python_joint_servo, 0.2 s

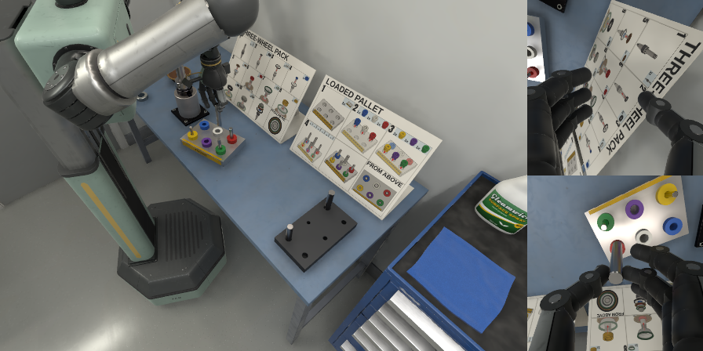R joints 118 8 -105 126 -65 17 92, 344 10 1022, 0 -1 -100, -43 90 0, 10, tips 0 -14 146, 23 25 146, 0 14 144, -23 25 146. L joints 143 49 -133 113 -78 30 16, 475 312 1125, -1 -1 -100, 63 78 -1, 50, tips 0 34 145, 23 -33 146, 0 -33 146, -23 -33 147. Torso joints 764. Base. Camera 328 -810 1667, 13 61 -78, 98 -20 0
right.servo_j([2.065, 0.142, -1.836, 2.194, -1.134, 0.292, 1.601])
right.gripper.move(0.010)
right.move_thumb(0.000, -0.014, 0.146)
right.move_index(0.023, 0.025, 0.146)
right.move_middle(0.000, 0.014, 0.144)
right.move_ring(-0.023, 0.025, 0.146)
left.servo_j([2.492, 0.848, -2.317, 1.972, -1.360, 0.526, 0.273])
left.gripper.move(0.050)
left.move_thumb(0.000, 0.034, 0.145)
left.move_index(0.023, -0.033, 0.146)
left.move_middle(0.000, -0.033, 0.146)
left.move_ring(-0.023, -0.033, 0.147)
torso.move(0.764)
base.move(0.000, 0.000, 0.000)

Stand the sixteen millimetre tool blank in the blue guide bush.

right.servo_j([2.041, -0.003, -1.799, 2.125, -1.126, 0.279, 1.579])
right.gripper.move(0.000)
right.move_thumb(0.000, 0.004, 0.138)
right.move_middle(0.000, -0.006, 0.134)
left.gripper.move(0.049)
left.move_index(0.023, -0.032, 0.146)
left.move_middle(0.000, -0.034, 0.146)
left.move_ring(-0.023, -0.032, 0.147)
